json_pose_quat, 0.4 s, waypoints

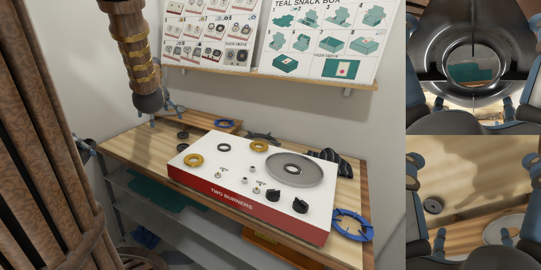R 669 -94 911, 0 0 -100, 100 -2 0, 195, tips 0 -119 173, 119 0 173, 0 119 173, -119 0 173. L 220 166 906, 14 -10 -98, -17 98 -12, 195, tips 0 126 167, 127 0 167, 0 -127 167, -127 0 167. Base. Camera -374 -473 1362, 88 11 -47, 12 -99 -1
{"right": {"position": [0.669, -0.094, 0.911], "rotation": [0.001, -0.715, -0.699, 0.002], "gripper": 0.195, "thumb": [0.000, -0.119, 0.173], "index": [0.119, 0.000, 0.173], "middle": [0.000, 0.119, 0.173], "ring": [-0.119, 0.000, 0.173]}, "left": {"position": [0.220, 0.166, 0.906], "rotation": [0.066, -0.089, 0.992, -0.057], "gripper": 0.195, "thumb": [0.000, 0.126, 0.167], "index": [0.127, 0.000, 0.167], "middle": [0.000, -0.127, 0.167], "ring": [-0.127, 0.000, 0.167]}, "base": [0.000, 0.000, 0.000]}

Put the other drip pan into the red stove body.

{"right": {"position": [0.671, -0.092, 0.907], "rotation": [0.000, -0.714, -0.700, -0.003], "thumb": [0.000, -0.120, 0.173], "index": [0.120, 0.000, 0.173], "middle": [0.000, 0.120, 0.173]}, "left": {"position": [0.219, 0.166, 0.907], "rotation": [0.066, -0.089, 0.992, -0.058], "thumb": [-0.006, 0.085, 0.178], "index": [0.061, 0.000, 0.180], "middle": [0.001, -0.061, 0.179], "ring": [-0.064, -0.002, 0.179]}}
